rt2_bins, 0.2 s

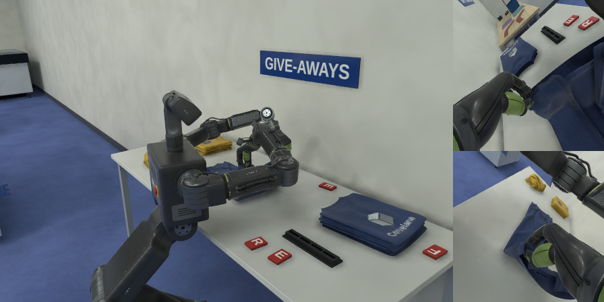R 361 160 182, 0 1 -100, -26 97 1, 0, tips 17 45 121, 21 60 126, 5 59 125, -13 54 122, -27 55 109. L 565 209 182, -1 -1 -100, -26 96 -1, 0, tips 16 -45 122, 22 -61 126, 5 -57 125, -13 -51 122, -28 -53 109. Base. Camera -230 -1288 828, 31 89 -34, 94 -34 -3

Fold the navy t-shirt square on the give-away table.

0 128 129 128 128 128 128 255 128 128 128 128 128 128 128 128 128 128 128 128 128 128 128 128 129 129 128 128 128 255 128 128 128 128 128 128 128 128 128 128 128 128 128 128 128 128 128 128
